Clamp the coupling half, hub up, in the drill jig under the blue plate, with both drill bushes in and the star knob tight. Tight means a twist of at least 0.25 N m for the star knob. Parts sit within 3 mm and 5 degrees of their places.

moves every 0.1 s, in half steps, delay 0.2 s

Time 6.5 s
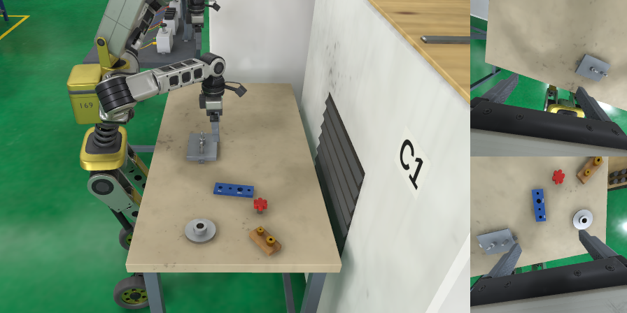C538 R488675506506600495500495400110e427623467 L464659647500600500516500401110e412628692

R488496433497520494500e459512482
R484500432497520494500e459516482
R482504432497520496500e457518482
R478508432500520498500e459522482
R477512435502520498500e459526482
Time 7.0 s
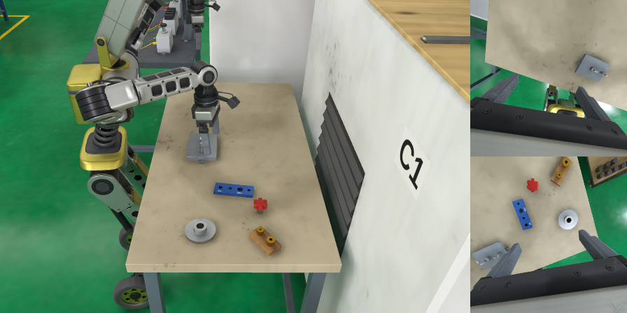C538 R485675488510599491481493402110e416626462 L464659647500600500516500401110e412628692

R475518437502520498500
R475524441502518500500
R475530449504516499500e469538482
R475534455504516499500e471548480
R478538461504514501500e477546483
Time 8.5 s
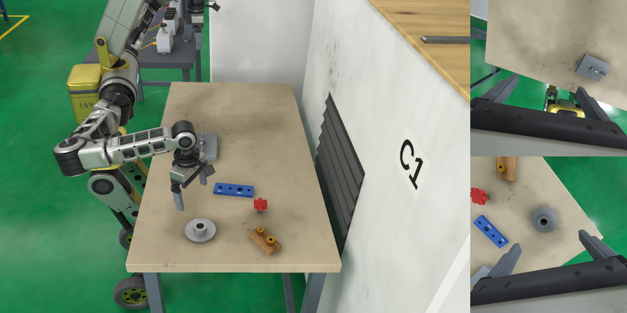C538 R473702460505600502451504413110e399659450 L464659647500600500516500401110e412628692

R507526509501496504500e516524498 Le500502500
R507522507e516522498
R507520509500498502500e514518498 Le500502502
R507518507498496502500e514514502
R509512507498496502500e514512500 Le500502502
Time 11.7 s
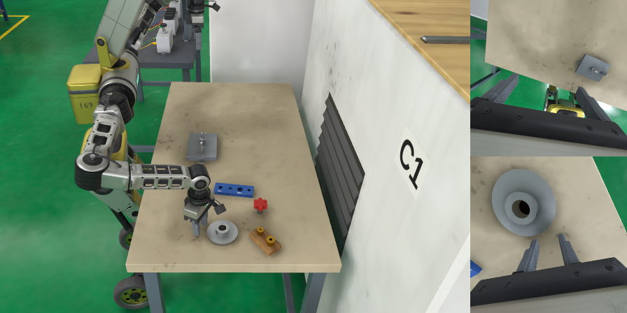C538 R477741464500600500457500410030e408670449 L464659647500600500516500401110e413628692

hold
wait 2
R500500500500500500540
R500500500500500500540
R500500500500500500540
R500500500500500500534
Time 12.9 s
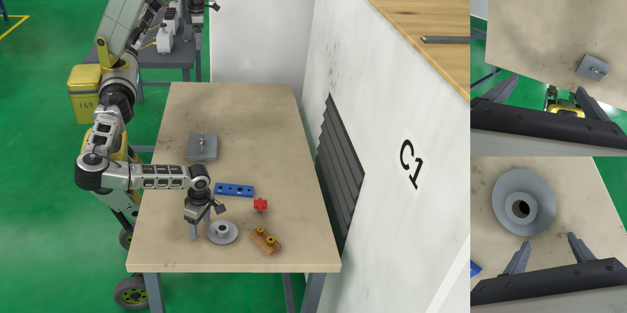C538 R477741464500600500457500410071e408670449 L464659647500600500516500401110e413628692

R508452499
R524454499
R548470495
R566486493
R570496494
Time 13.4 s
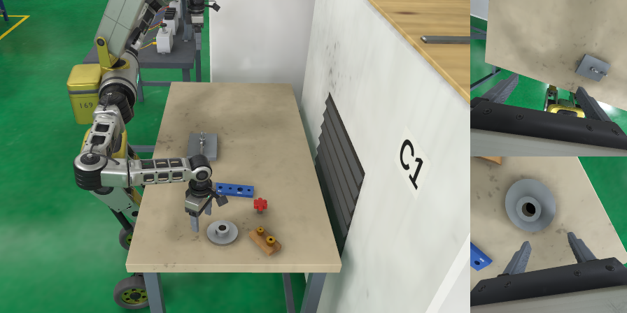C538 R481731463500600500457500410071e412669449 L463659647500600500516500401110e413628692

R554504496
R530512498
R512514498
hold
hold
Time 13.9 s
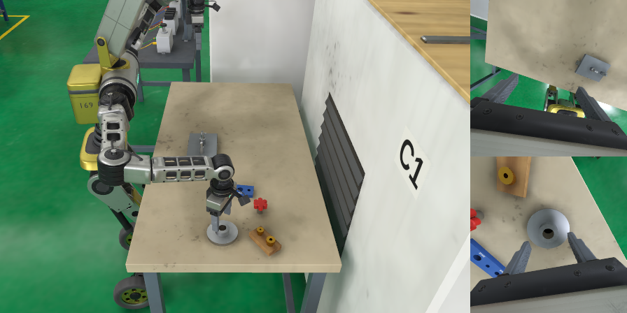C538 R494731462499600500457500410071e424667451 L464659647500600500516500401110e413628692

hold
hold
R500508498
R500518498
R500530500
R500538500
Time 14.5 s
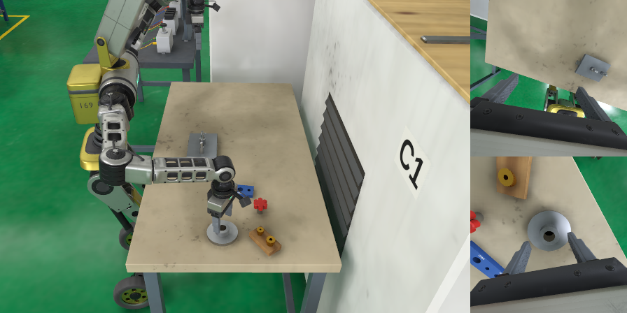C538 R495733462500600500457500410071e424667451 L464659647500600500516500401110e413628692

R500532500
R500522500
R500510500
hold
hold
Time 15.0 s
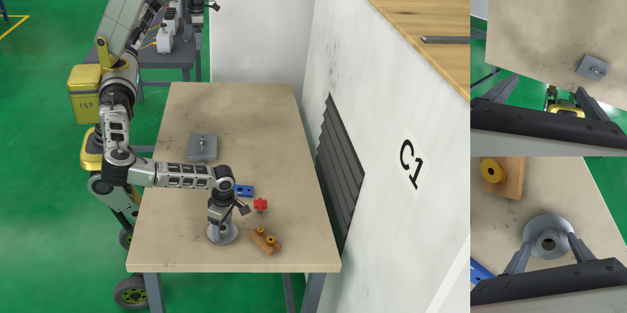C538 R495741462500600500457500410071e426668452 L464659647500600500516500401110e413628692

R500500500500500500460
R500500500500500500460
R500500500500500500460
R500500500500500500490
R500500500500500500490
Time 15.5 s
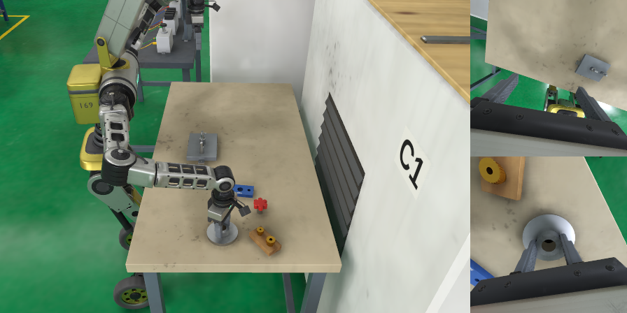C538 R495741462500600500457500410044e426668451 L464659647500600500516500401110e413628692

R500500500500500500490
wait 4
R500490500
R500476502
R501450508
R498430516
R493418537
R488420558
R487440579
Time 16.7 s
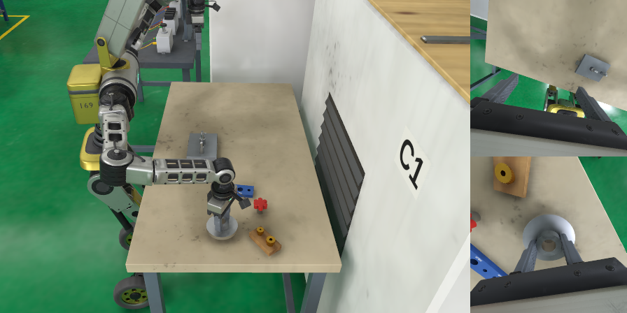C538 R494733464500600500457500410044e424668451 L464659647500600500516500401110e413628692

R485460591
R482474598
R480478602
R480482602e538486513 Le500500500
R480486602e547482518
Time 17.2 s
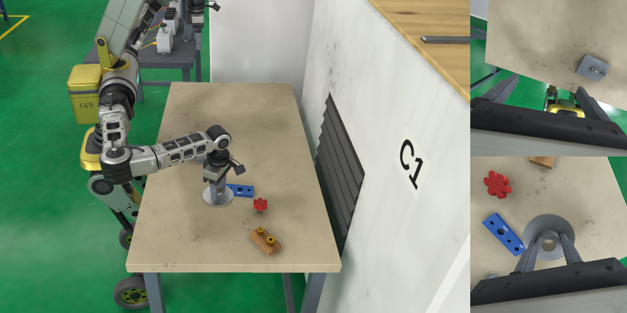C538 R490719485500600500457500410044e426666452 L464659647500600500516500401110e413628692

R482488602e554480523
R480490602
R480492602500500500500
R480494602
R480496602
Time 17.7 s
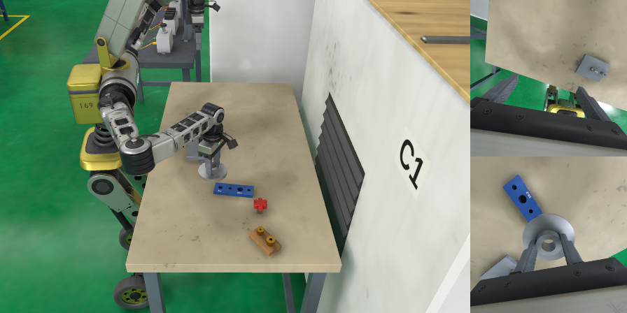C538 R484716516500600500457500410044e443661459 L464659647500600500516500401110e413628692

R480494602
R480494604e572480567
R480496602e570478579
R482496602e564482584
R482494602e559488591
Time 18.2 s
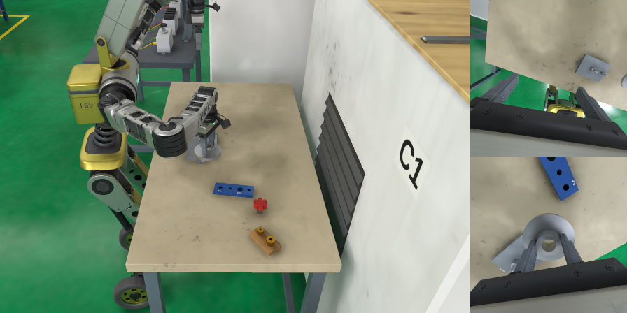C538 R479716542500600500457500410044e460658473 L464659647500600500516500401110e413628692

R482494602e552490594
R482496598e542490595
R484500587e531494589
R486504573e521496576
R491504550
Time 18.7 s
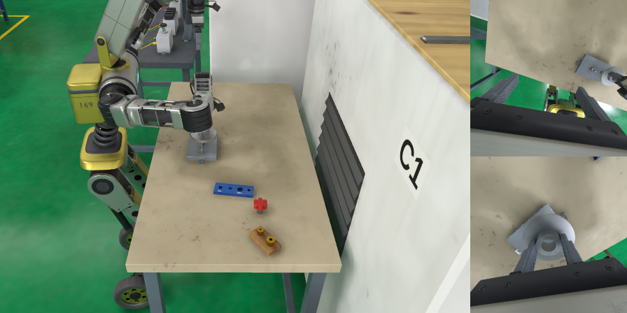C538 R473717570500600500457500410044e475654498 L464659647500600500516500401110e413628692

R496500527
R499498510
hold
R500494500
hold
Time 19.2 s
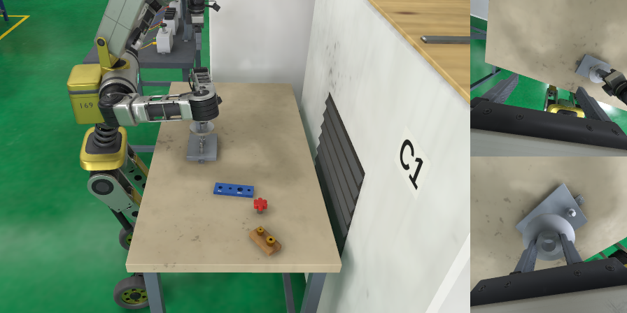C538 R471719582500600500457500410044e479655511 L464659647500600500516500401110e413628692

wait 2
R502506500
R502518500
R500532500
R500540500
R500538500
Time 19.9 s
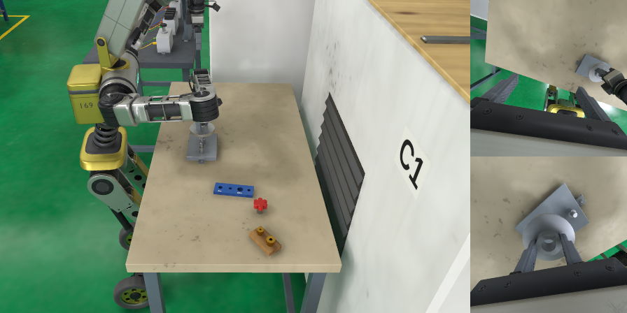C538 R471721582500600500457500410044e479656511 L464659647500600500516500401110e413628692

R500530500
R500526500
R498524500
R498522500
R500516500
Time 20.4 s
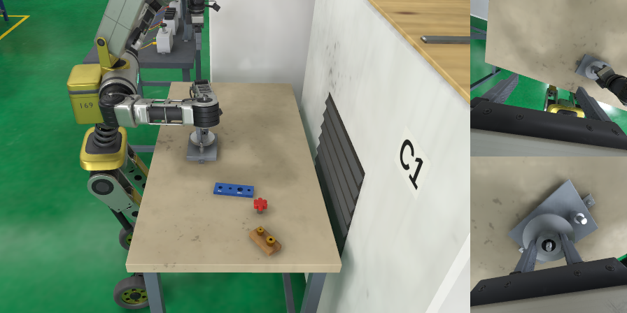C538 R471732582500600500457500410044e480662512 L464659647500600500516500401110e413628692

R500506500
hold
hold
R500502500500500500526
hold
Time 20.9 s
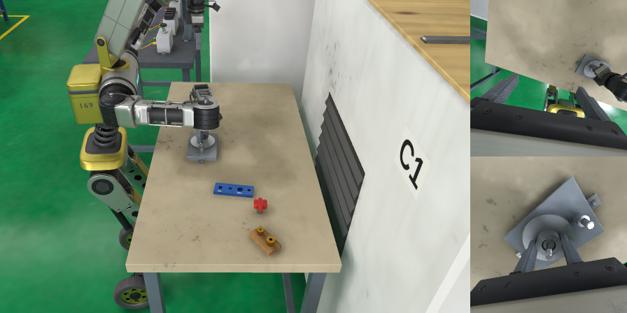C538 R471736582500600500457500410044e480664512 L464659647500600500516500401110e413628692

hold
hold
R498496500
R498486500
R500470500
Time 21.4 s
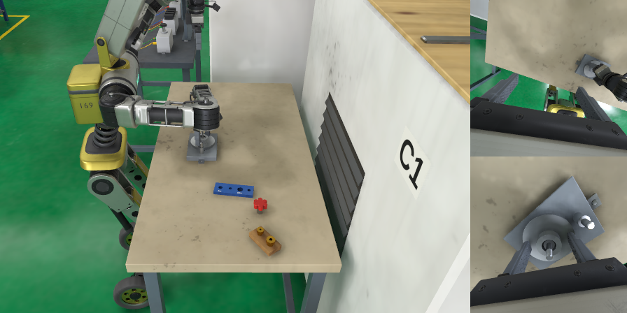C538 R471736582500600500457500410070e480664512 L464659647500600500516500401110e413628692

R500452498
R505450491
R511462478500498500500
R520476457500494500500
R529484435500490500500e480490432
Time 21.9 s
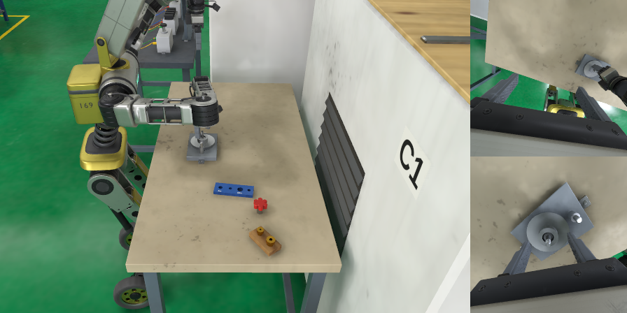C538 R472726581500600500457500410070e479660510 L463659647500600500516500401110e413628692

R537488420500488502500e473492423
R540494413500486500500e466500420
R542500409498486500500e463504422
R543500407498486500500e457506423
R544498409500486500500e454504430
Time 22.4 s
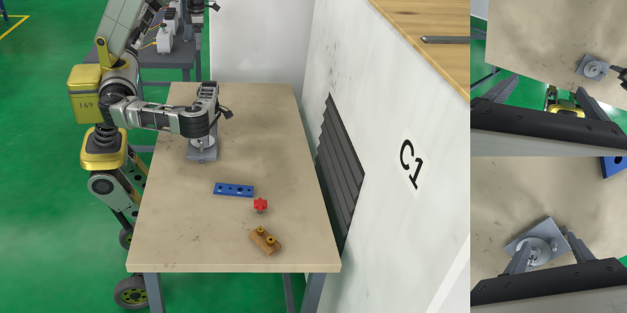C538 R481723561500600501467501405070e473658492 L464659647500600500516500401110e413628692

R544500409500486500500
R544502409498486500500
R543504407498486498500
R542514411500488498503
R539530416500490500500
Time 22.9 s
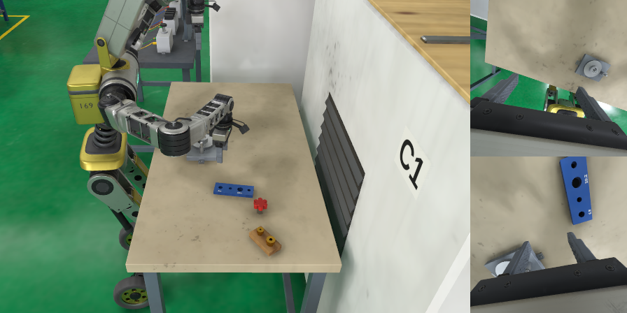C538 R494723535500600500480500402070e461660473 L464659647500600500516500401110e413628692

R534544428498492500500
R527550446
R517544463500498498500
R509530479e495502497
R505516489500500500500
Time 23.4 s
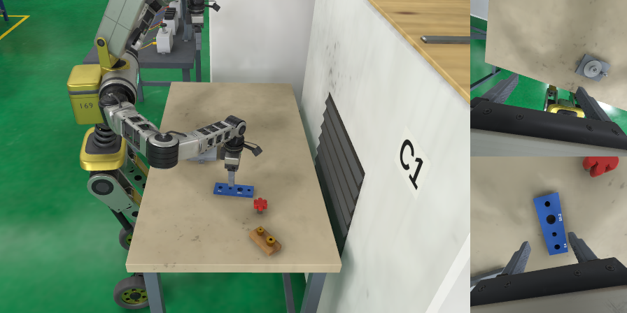C538 R503734515500600500488500401073e453666465 L464659647500600500516500401110e413628692

hold
R500502500
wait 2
R500506500
R500516500
R500528500
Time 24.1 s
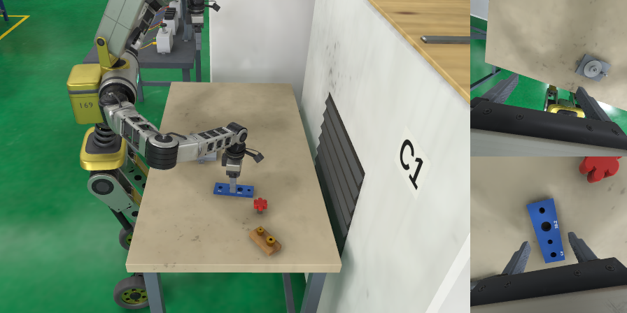C538 R504736513500600500488500401073e453665465 L464659647500600500516500401110e413628692

R500536500
R500530500
R500520500
hold
hold
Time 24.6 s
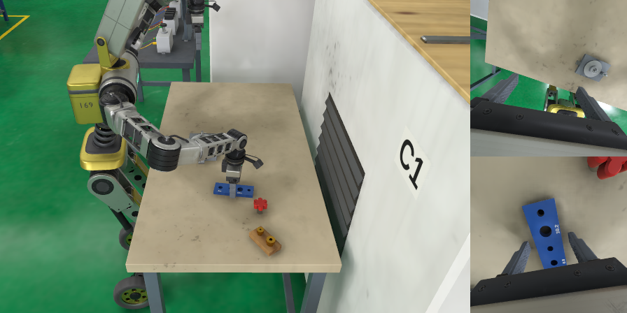C538 R504743513500600500488500401073e454668466 L464659647500600500516500401110e413628692

R500500500500500500460
R500500500500500500460
R500500500500500500460
R500500500500500500460
R500500500500500500490
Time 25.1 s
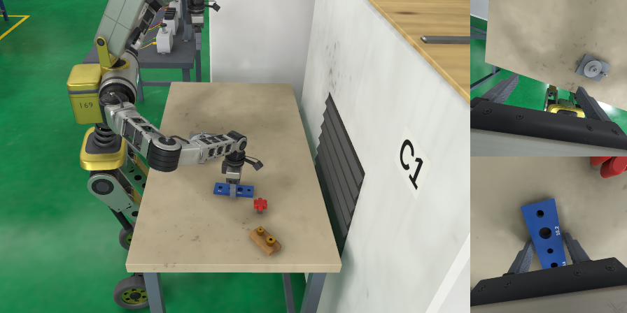C538 R504744513500600500488500401050e454668466 L464659647500600500516500401110e413628692

R500500500500500500490
R500500500500500500490
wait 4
R500490500
R500474500
R501446504
R497426508500504498500
R489416524500516500500
R480420541500526500500
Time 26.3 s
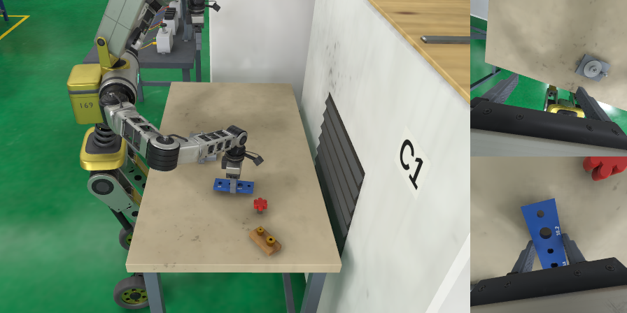C538 R504737514500600500487500401050e453666465 L464659647500600500516500401110e413628692

R469438565500540500500e519476518
R461458582500552500500e528474526
R456472589500556500500
R454480589500560500500
R456486589500564500500
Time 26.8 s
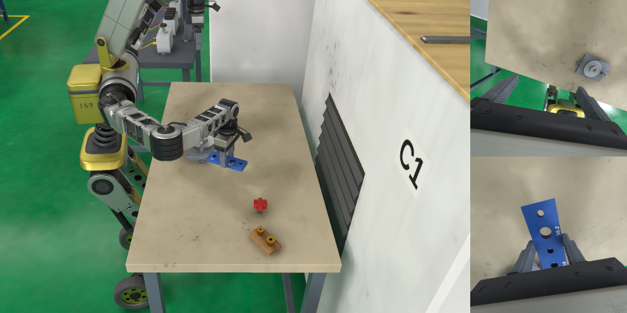C538 R496721530500600500453500412050e456660468 L464659647500600500516500401110e413628692

R456492591500566500500
R456494591502566500500
R454496591502566500500e542484569
R454496591500566500500e541480577
R456498589500562500500e538486581
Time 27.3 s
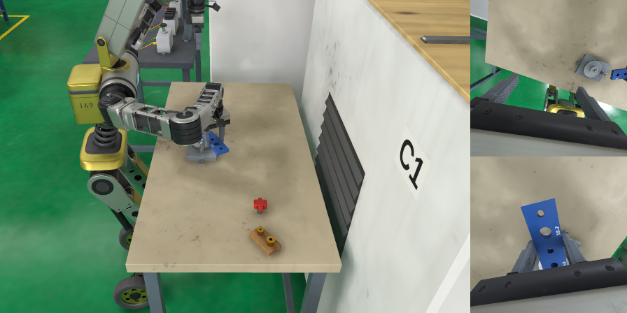C538 R483719555500600500411500455050e468657483 L464659647500600500516500401110e413628692

R461500580502546500500e529490575
R467504567502530500500
R478504546500516500500
R486502528
R494500513
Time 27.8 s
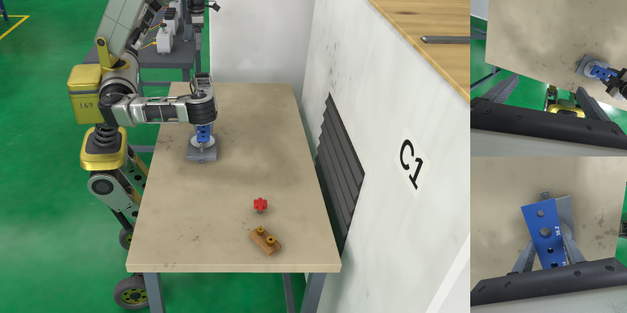C538 R472721577500600500400500498050e477654504 L464659647500600500516500401110e413628692

hold
hold
R500504498502500500500
R500510498
R500514498
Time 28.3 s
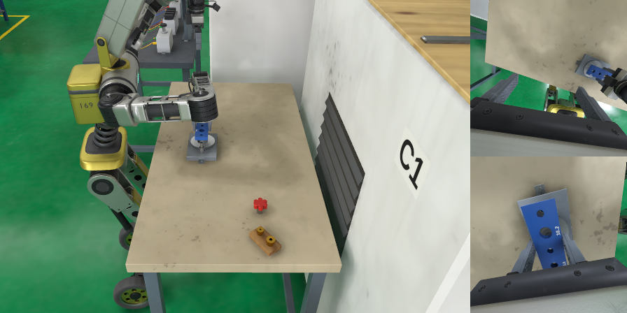C538 R471722579500600500400500498050e478655508 L464659647500600500516500401110e413628692

R500516500
R500516500
R500516500
R500518500
R500518500
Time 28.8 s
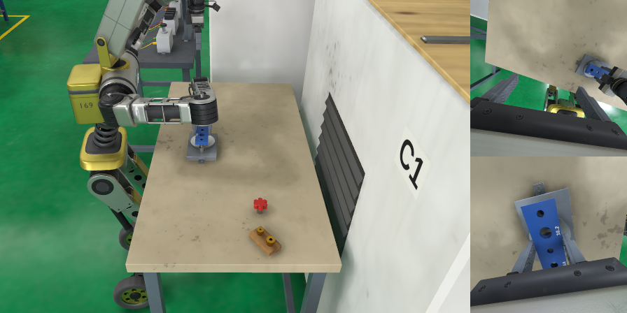C538 R471728579500600500400500498049e479658508 L464659647500600500516500401110e413628692

R500512500
R500510500
hold
hold
R500502500500500500522 L495494511
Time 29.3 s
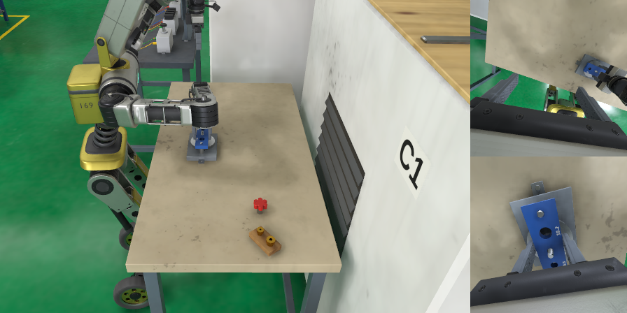C538 R471732579500600501400500498050e479660509 L464659647500600500516500401110e413628692

L491492520
R500492500 L491498521e483504508
R500478498 L493506519
R500462498 L495506511
R501452496
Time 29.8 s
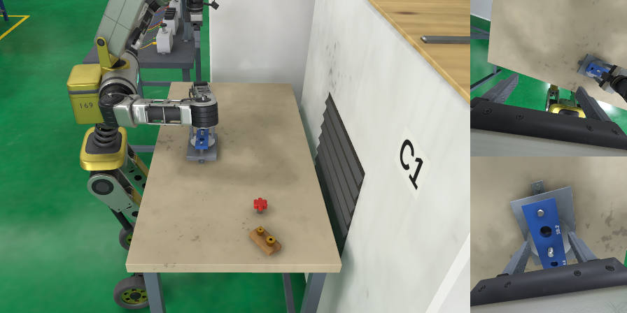C538 R471730579500600501400500498072e479659508 L462659652500600500516500401110e409630694

R509462480498498500500
R517480463498496498497
R528492439496496499500
R535496420494494499496e475492435
R540498410493492497500
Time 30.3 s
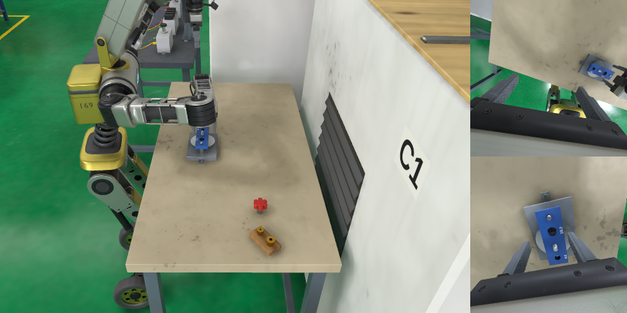C538 R475721571501600499400501496069e476655500 L462659652500600500516500401110e409630695

R543498407492492497500
R545498405492492497500
R547498402492490497496
R544498401492490497500
R545498403492492497497e459500451
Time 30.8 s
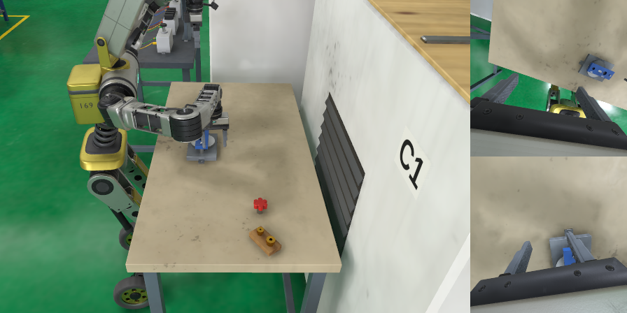C538 R486721547504600493401503489063e468655484 L462659652500600500516500401110e409630695

R545498403492492499500
R545498403492492499500
R545500403492490497500
R545500405490490497496
R545500405490492497500
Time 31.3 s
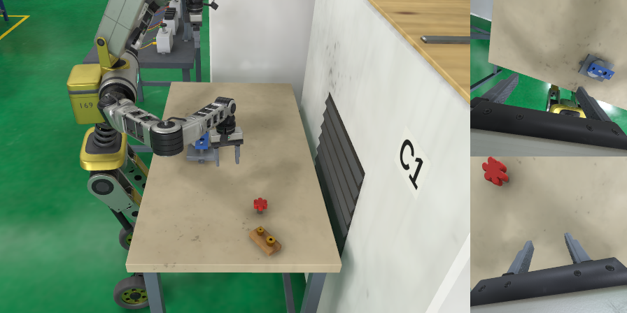C538 R499721520506599486402503480060e456657469 L462659652500600500516500401110e409630695

R545500403492492497497
R545500403492490497500e480502485
R547498402490490499500e484496490
R547498402490492499500
R545500405492492497496
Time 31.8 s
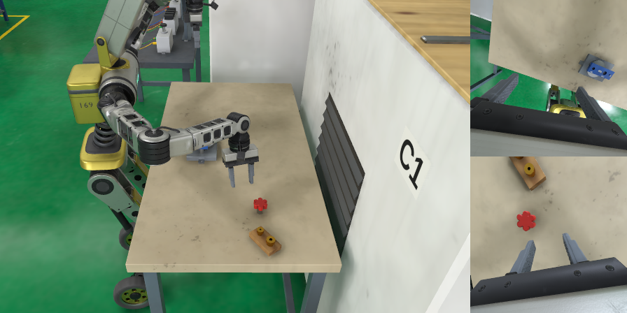C538 R512721493509597479404503471053e449659463 L462659652500600500516500401110e409630695

R545498405492490497500
R545500405492490499500
R545508405492492499500
R546518409492492497497
R538528424493494497500
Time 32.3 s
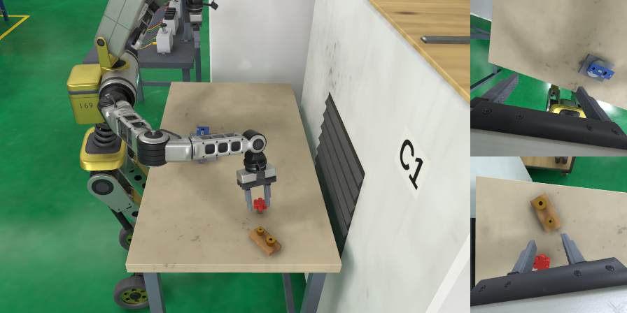C538 R525721463512595472407501462049e449661463 L462659652500600500516500401110e409630695

R528536443496498499500
R519532463
R512522482
R505510493
hold
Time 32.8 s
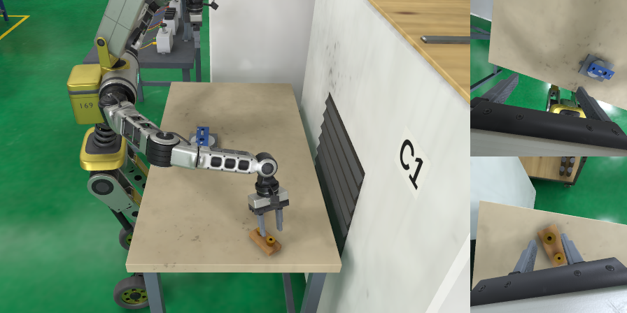C538 R532728449513594469408500460046e453664466 L462659652500600500516500401110e409630695

hold
R500508502
R500516500
R500526500
R498532500
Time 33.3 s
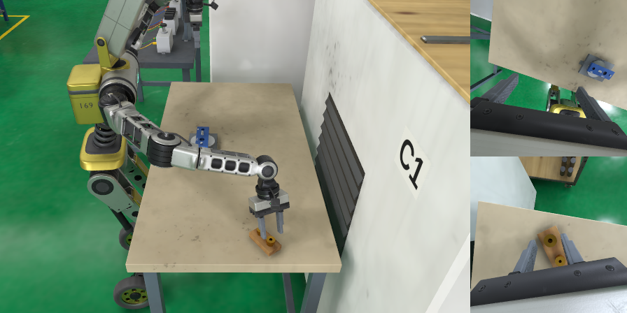C538 R532731448514594469408500460046e454665466 L462659652500600500516500401110e409630695

R498528500
R500518500500498500500
hold
R500502500
R500500500500500500460
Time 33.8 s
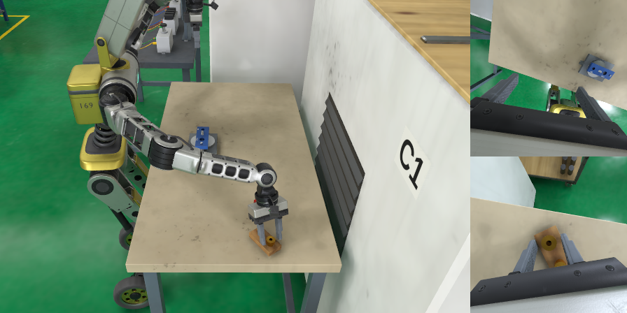C538 R532737448514594469409500459046e455667467 L462659652500600500516500401110e409630694

R500500500500500500460
R500500500500500500460
R500500500500500500490
R500500500500500500490
R500500500500500500490
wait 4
R500488500
R498474502e498482498
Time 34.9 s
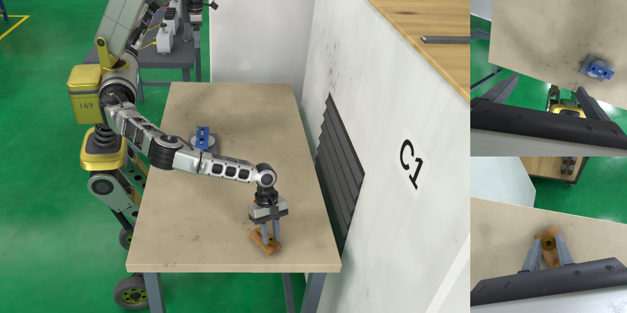C538 R532737448514594469409500459027e455667467 L462659652500600500516500401110e409630694

R497452505
R495434511
R486434532
R475444554
R464462572
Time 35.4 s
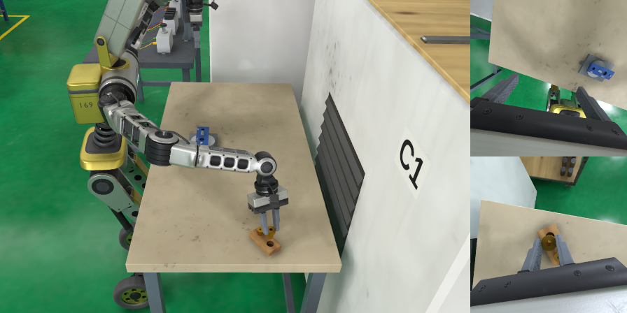C538 R531725451514594469409500459027e453662465 L462659652500600500516500401110e409630695

R458480585
R456488591
R455488595
R453490598
R453492598
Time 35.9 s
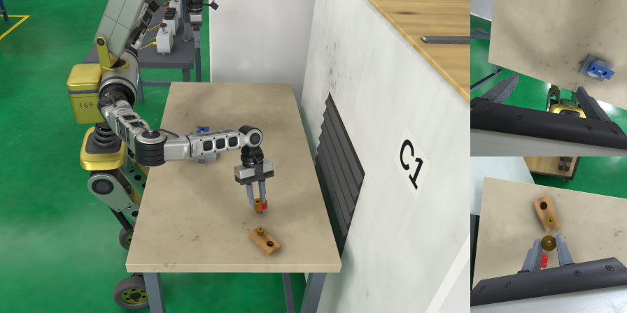C538 R521717472515594468409500459027e447659461 L462659652500600500516500401110e409630695

R454496600e516484514
R454498600
R453498598
R453500598
R453500598
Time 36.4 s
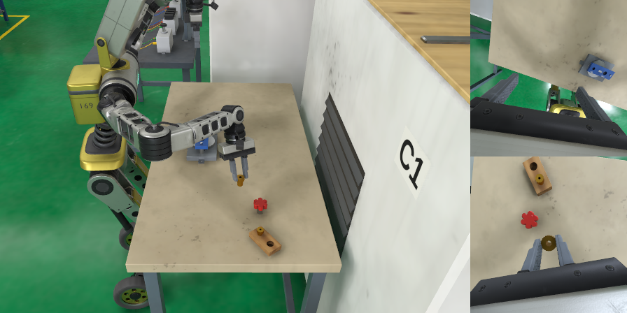C538 R507715499515594468409501459027e449657464 L462659652500600500516500401110e409630694

R453500598
R453500598
R453502598e551482563
R453502598e551478572
R455500597e549486578
